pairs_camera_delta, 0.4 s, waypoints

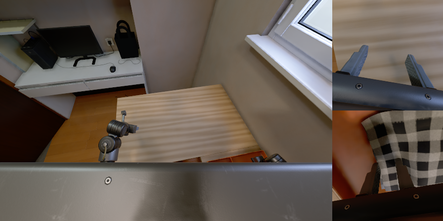R 565 387 732, 1 57 82, 16 81 -56, 29. L -233 114 752, 3 13 99, 98 17 -5, 70. Base. Head 0 58. Camera 845, 0 -53 -85

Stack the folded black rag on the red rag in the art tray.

R: position x=+0 y=-4 z=+5 rotation rx=+0.0 ry=+0.1 rz=+0.2 grip=+7 | L: position x=+0 y=+0 z=+0 rotation rx=-0.1 ry=+0.1 rz=+0.0 | base forward=+0 left=+0 turn_left=+0.1
